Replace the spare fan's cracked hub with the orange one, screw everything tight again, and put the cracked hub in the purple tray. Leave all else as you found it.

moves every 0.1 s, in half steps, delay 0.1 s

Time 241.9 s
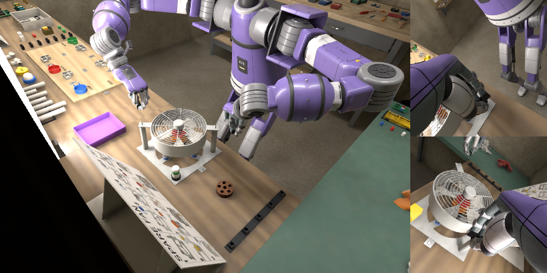C544 R452637428500600500576500435005t515536624i524555625m506557625r490543556e434576513 L532640405500600499529499404005t516465624i524444626m507447625r490458556e607581382

R506524462498498500500t501513496m499493497 L458486532500462500500
R501520484m499493497 L450498539500462500500
Rt501509498i499495499m499495498 L448502541500464502500
Ri499495498 L458514534500472502500
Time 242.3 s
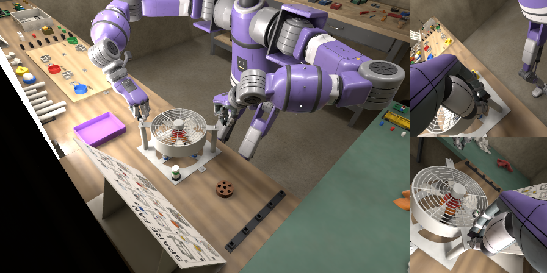C544 R453640418501600500578500437005t515536624i524555625m506556625r490543556e437579503 L524637411501600499555499416005t516465624i524444626m507447625r490458556e606580381

L473522521500480500500
Rt501509497 L487518511500490500500
hold
hold
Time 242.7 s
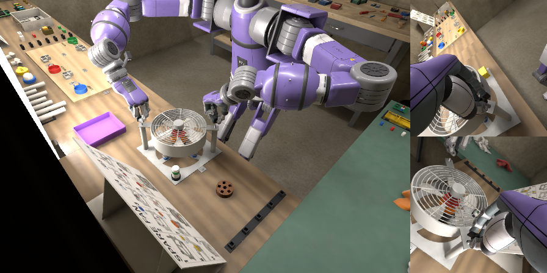C544 R453640418501600500578499437005t515535624i524555625m506556625r490543556e436579503 L517640417501600499567499426005t516465624i524444626m507447625r490458556e601580379

hold
R500508502500500502500 L502510496502500502500
R500514506 L502518494504500502500
R502516506 L500518494
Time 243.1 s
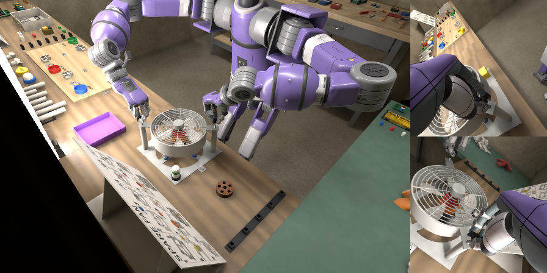C544 R453641418500600500578500437005t515535624i524555625m506556625r490543556e436579503 L517640416500600500567500426005t516465624i524444626m507447625r490458556e601581380

R500512502 L500512498
R498508498 L498506498
hold
R500502498 L500502498
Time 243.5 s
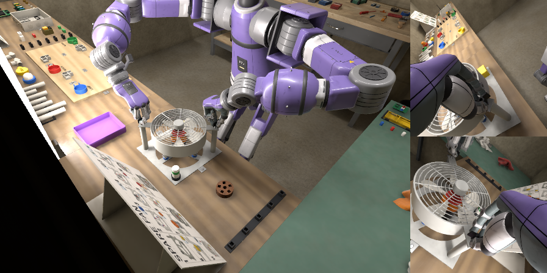C544 R453643419500600500578500437005t515535624i524555625m506556625r490543556e436580503 L517643416499600501567501426004t516465624i524444625m507447625r490458556e602582380

R502502500 L502502498
L504502500
R502500504 L504504502t500487496m499503499r500499500
R500500504 L500504504e498492498
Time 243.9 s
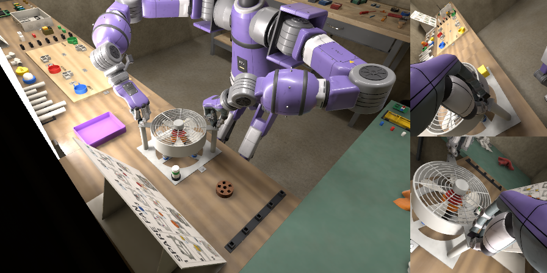C544 R453644419500600500578500437005t515535624i524554625m506556625r490543556e436580503 L517643416499600501567501426004t516465624i524444625m507447625r490457556e602582380

L498504504500500500500
R498500502t501511496m500494497
R496500500t502512496i498495498m500493497 L498504500
R498502498t502513496i498494498m500492496 L498504496
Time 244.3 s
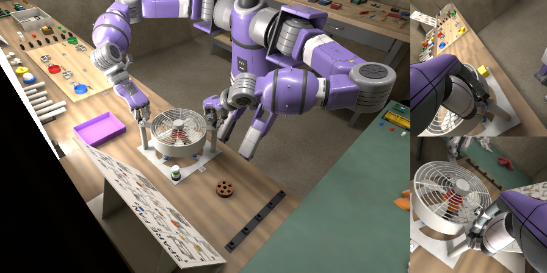C544 R453643419500600500578500437005t515536624i524554625m505557625r490543556e436581504 L517643416499600501567501426004t515465624i524444625m506447625r490457556e601581379

R500500496 L500502496
R502502498 L502502498
R502504500t501508497i499495498m500494497 L502504500
R502508502 L502508500m500505498
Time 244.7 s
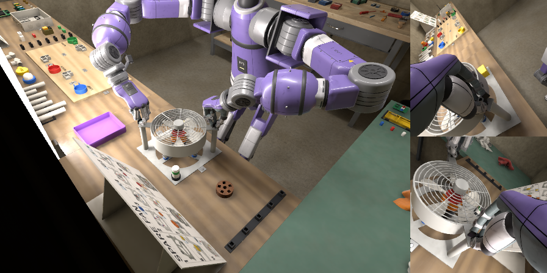C544 R453644419500600500578500437004t515536624i524555625m506556625r490543556e436581503 L517644416499600501567501426004t515464624i524444625m506446626r490457556e601581379

R500508500500506500500e500494504 L502510500500506500500
R500506500500536500500i499497499m500495498e495480524 L500508500500536500500
R500504500500570502500t501511497i499497499m500494498 L500504500500570500500
R500504500500576500500t502509498m500494498e499440530 L500504500500578500500
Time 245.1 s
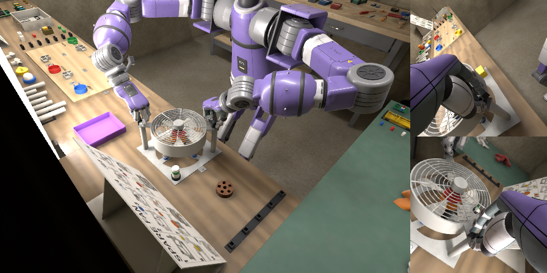C544 R453645419499600500571500429005t514535624i524553625m506557625r490543556e436579505 L517645416499600501559502419004t515464624i524443626m506447626r490457556e599581379

R500502500500564500500t502510497m500493497 L500504500500566500500
R502504500500550500500t503512497i499496499 L502504500500552498500
R502504500500546500500t503513495i498495498m500492496 L502504500500548498500t501488496i498511496m500503498
R502504500500546500500 L502504500500548500500
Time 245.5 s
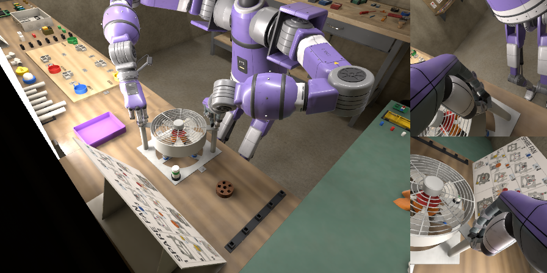C544 R453645419499600500531500405004t514536624i524554625m506557625r490543556e437567508 L517645416499600502516502401004t515464624i524443626m506447625r490457556e587582377

R502504502502546500500e525446473 L502504500500546500500
R502504502502544498500t503513496e506488494 L502504500498546500500e456496498
R502504500500544498500e488524509 L502504502498546500500
R500504500500546500500e483542511 L502502500498546498500e476502497
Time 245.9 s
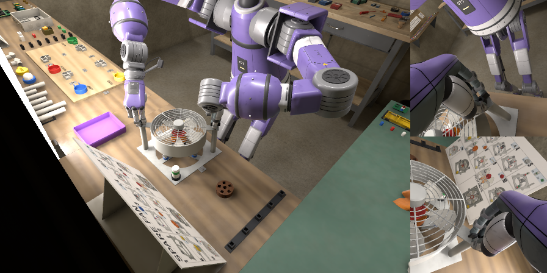C544 R453645419499600500499500400004t513536623i523553625m507558625r490543556e441557504 L517645416499600502483502401004t515464624i524444625m506447625r490457556e578583376

R500502500500546502500 L502502500500544498500e454498504
R500496500500530502500e494518502 L502498500500530498500
R500492500 L502492500
R500492500500504500500t504510497i499496499 L502492500
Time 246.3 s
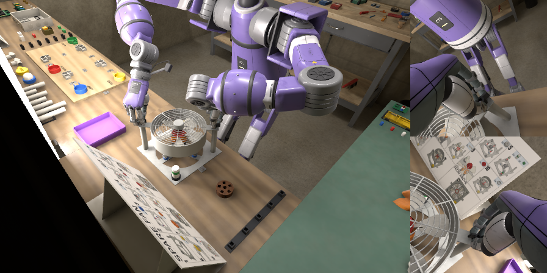C544 R453645419499600500470500405005t514536624i523554625m507558625r490543556e438563506 L517645416500600501456501410004t514465624i524444625m506447625r490457556e570582376

Rt504512497m499490496
R502494500500500500500t504512496i499494498
Lt503487495
R500494500 L502494500
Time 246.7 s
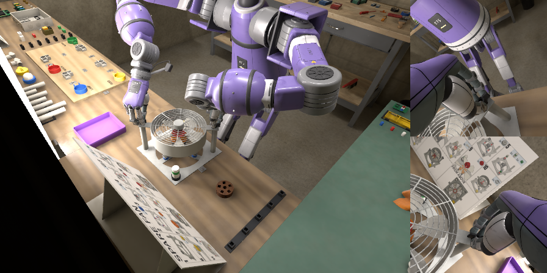C544 R453644419499600500470500405005t514536624i523555625m507558626r490543556e438563506 L517644416500600501456501410004t514465624i524444626m506446625r490457556e570582376

hold
Rt503510497i499496498m499491496 Lt502490497i498509497m500503499
Rt501504499i499498500m500497499 Lt501496499i499503499m500501500
Rt499500500i500501500m500501500 Lt500501500i500499500m500499500
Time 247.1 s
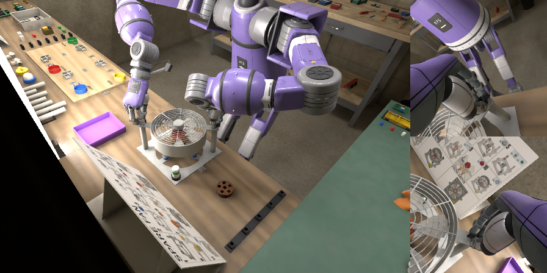C544 R453644419499600500470500405005t515536624i524554625m506558626r490543556e438563506 L517644416500600501456501410004t515464624i524444626m506446625r490457556e570582377

Rt499499500i500501500m500502500 Lt500501500i500499500
Rt500499500i500502500m500502500 Lt500502500i500498500m500498499
Rt500498500i500502500m500503500 Lt500502500i500498500m500498500
Rt500495500i500506500m500505500r500499501 Lt500505500i500494500m500494500r500501501
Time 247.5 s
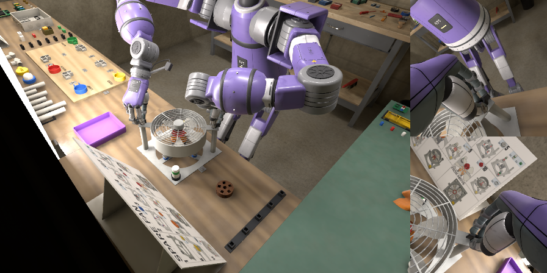C544 R453643419499600500470500405008t515535624i524556626m506560626r490543556e438562506 L517644416500600501456501410009t515467624i524442626m506444626r490457556e570581377

Rt500492500i500510500m500507499r500498505 Lt500507500i500492500m500489500r500502505
Rt500494500r500499505 Lt500505500m500491499r500501505
Ri500505500m500503499r500499505 Lt501502500r500501505
Rr500499505 Li499499500m500499500r500501505
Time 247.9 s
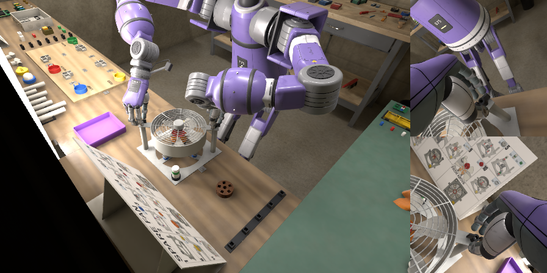C544 R453644419499600500470500405023t515528624i524565626m506566626r490542560e438562506 L517644416500600501456501410023t514473624i524435626m506435625r490458560e570581376

Rr500499505
L500498500r500501503
R502488500 L500488500
R500472500 L500474500r500500501
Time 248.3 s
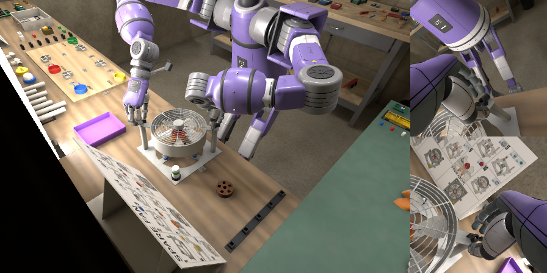C544 R453644419499600500470500405025t515527624i524566626m506567625r490541565e438562506 L517644416500600501456501410024t515473624i523434626m506434625r490459565e570581376

R500458500 L500460500
R500456500 L500456500
R500470502 L500470500
L502490500500502500500
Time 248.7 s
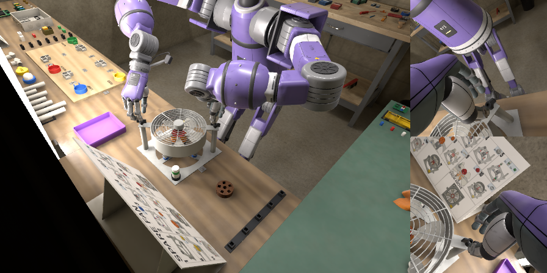C544 R453636419499600500470500405025t515527624i524566626m506567625r490541566e439558508 L517636416500600501456501410024t515473624i523434626m506434625r490459566e571578377

R500498500 L500498500
hold
hold
Lt512495500i501491501m500496501r500500501
Lt537478493i503466498m501477505r500503513
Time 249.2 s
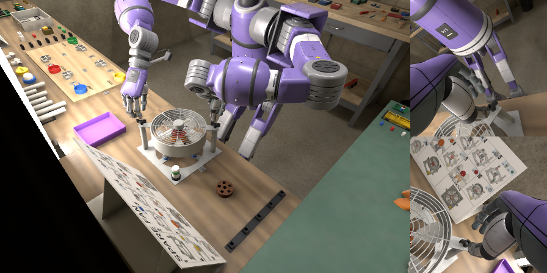C544 R453635419499600500470500405025t515527624i524566626m506567625r490541566e439558508 L517635416500600501455501411024t515473624i523434626m506434625r490459566e571578377

Lt549459479i503440485m500444499r497479545
Lt539445463i502440477m499429484r493429550
Lt506441455i500459476m498439473r493398519
Lt491460468i500482486r495414487
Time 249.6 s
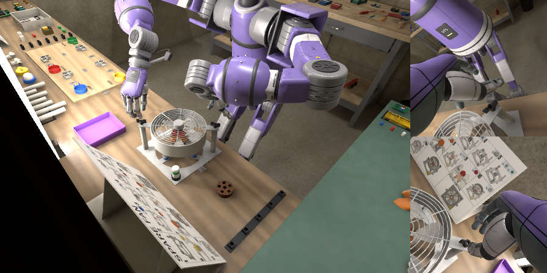C544 R453635419499600500470500405025t515527624i524566626m506567625r490541566e439558508 L517635416500600501455501411042t566437607i527378615m506382626r487441611e571578377

Lt489479482m499488489
Lt494496499i497508507m499503502r500490491
Lt498512508i492532522m499535520r501518512
Lt491527514i490564526m499585510r503565520
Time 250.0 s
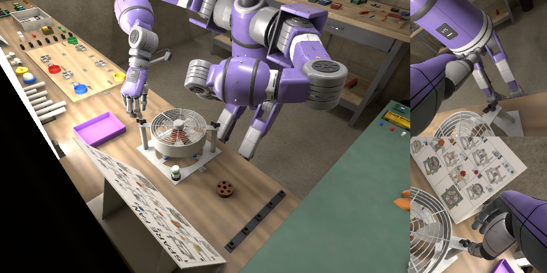C544 R453635419499600500470500405025t515527624i524566626m506567625r490541566e439558508 L517635416500600501455501411026t559397574i526362603m505350605r482356599e571578377

Lt480540510i493575516m501595475r506596489
Lt468547497i498557504m503569450r506580455
Lt475533494i501530497r504541452
Li501509498
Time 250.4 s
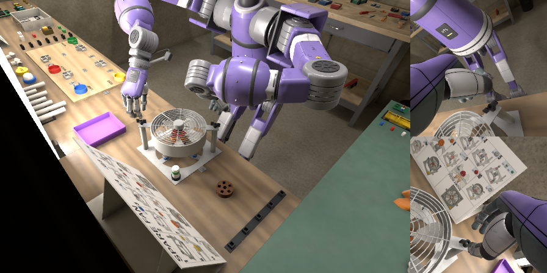C544 R453635419499600500470500405025t515527624i524566626m506567625r490541566e439558508 L517635416500600501455501411000t538435587i516438628m505451593r489452596e571578377

Lt494504496i500503499r501501493
Lt496503498i501505498r500499495
Rt512506500i501510501m500504502r500499501 Lr500499496
Rt537521494i502534499m500516504r500499515 Lt498503500i500503499
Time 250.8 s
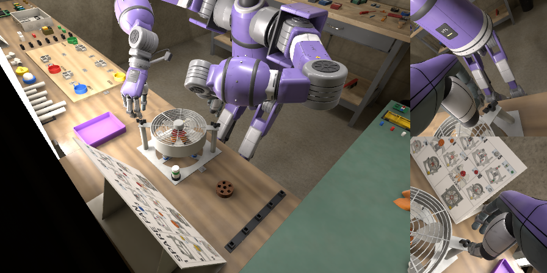C544 R453635419499600500470500405025t515527624i524566626m506567625r490541566e439558508 L517635416500600501455501411000t523453581i517448625m506456575r490460569e571578377

Rt550540479i503559486m500551500r497519544
Rt540555463i501559477m498575481r494568550
Rt506559455i500541476m498562478r493598521 Li500501500
Rt490541467m498536477r496581493
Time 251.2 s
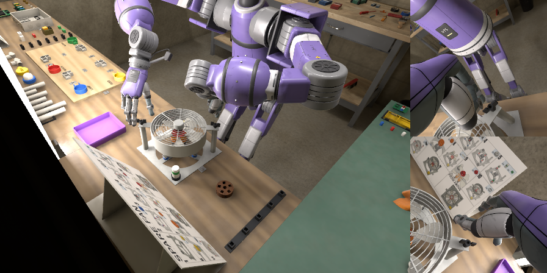C544 R453635419499600500470500405041t566562607i527621616m506615627r487558610e439558508 L517635416500600501455501411000t521456581i517451624m506457575r490460566e571578377

Rt489521483
Rt496504498i497493507m499499501r500509493
Rt499488508i491465523m499460520r500483510
Rt491473513i490431526m500412508r503436513
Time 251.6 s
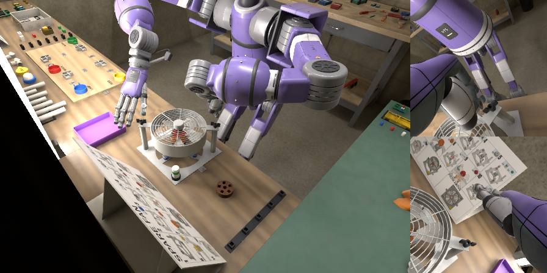C544 R453635419499600500470500405027t559602575i526638603m504650605r483638604e439558508 L517635416500600501455501411000t521456581i517452625m506457575r490460566e571578377

Rt479460509i494423515m502403471r506408482
Rt468454497i500442502m503435450r506425451
Rt475466494i502469495m502477461r504464454
Ri501490498
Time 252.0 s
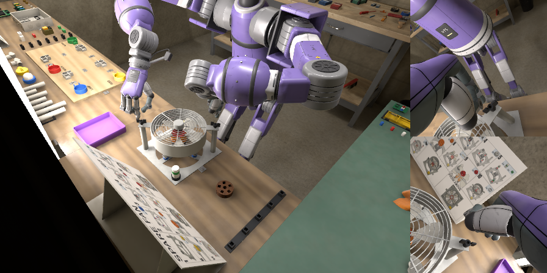C544 R453635419499600500470500405000t533558585i517555626m506545583r489542581e439558508 L517635416500600501455501411000t521456581i517452625m506457575r490460566e571578377

Rt493493497i500497499m500500495r501499493
Rt497497498i500501501m500500498r500500495 L500500500500498500500
R500502498494490498500t498498499i500499500 L500502500504486500500
R498506496488476497500 L500504500510474498500
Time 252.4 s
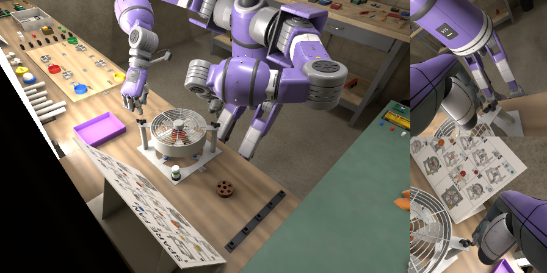C544 R453635419499600500470500405000t522545581i517550625m506544574r490540567e439558509 L517635416500600501456501410000t521456581i517452625m506457575r490460566e572578376

R496508498486470495500t499500500 L502504500512466497500e530506499
R496508498486468495500e485532531 L502504500512464497500
R496506496484468495500 L502504502512464497500
R496508496484468493500e489534521 L502506502512466497500
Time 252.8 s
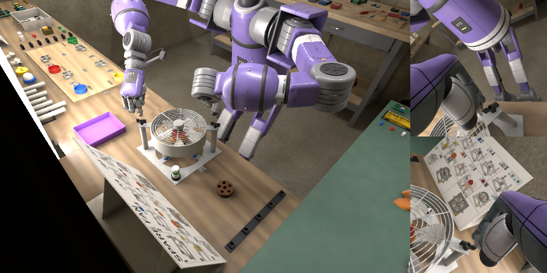C544 R453636418503600492488492401000t521544581i517548625m506544574r490540566e437562513 L517636417501600508476508403000t521456581i517452625m506457575r490460566e577579376

R496506496484470495500e489540521 L502506502512466497500
R494508496484470495500 L502506500512464497500
R494508496486470495500 L502504500512466497500
R496508498486468495500 L502504500512466497500
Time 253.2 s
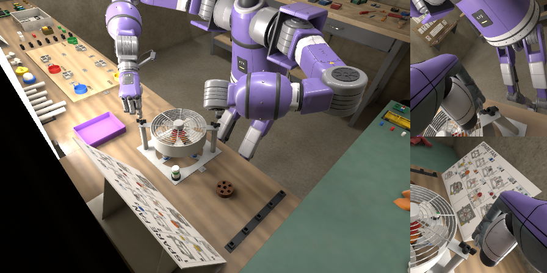C544 R453638417510598482510481402000t521544581i517548625m506544574r490540566e435571518 L518637417500599517501517401000t521456581i517452625m506457575r490460566e585582376

R496510500484468495500 L502506500512464497500
R496510498484470497500 L502506502512464497500
R496524498488478497500 L502506502512466497500e542502508
R500536496494488498500 L502506500512466499500
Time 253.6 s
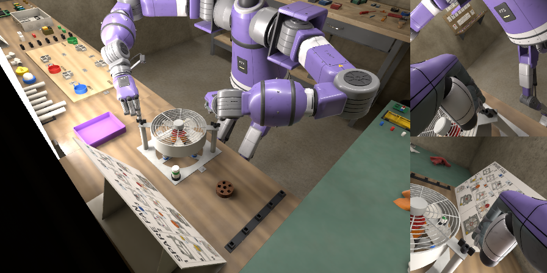C544 R452640416519595474532469410000t521544581i517548625m506544574r490540566e434590521 L518638418496597526529526408000t521456581i517452625m506457575r490460566e596584378

R500530496 L502506498512464499500
R500510498 L504508500512466497500
L504520502508476498500
L502536504504488500500
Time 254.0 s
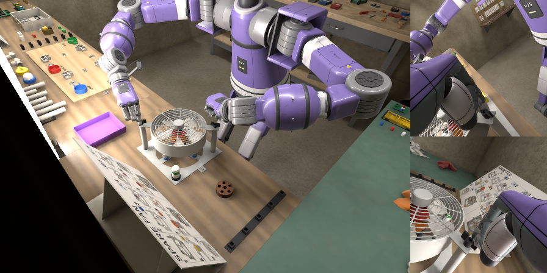C544 R452644415521594473534467412000t521544581i517548625m506544574r490540566e434593520 L518639418491594531549532419000t521456581i517452625m506457575r490460566e602586380

R500502500 L500528502500496500500
L500512500
L500502500500500500500
hold
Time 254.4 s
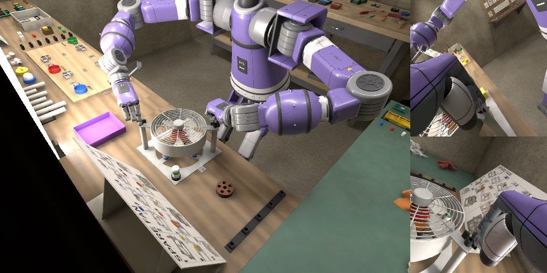C544 R452644415521594473534467412000t521544581i517548625m506544574r490540566e434593521 L518644418490594532554533422000t521456581i517452625m506457575r490460566e604587380

R498500500 L502500500
R488500503 L510498496
R476498507 L519498489
R475498517 L519498481
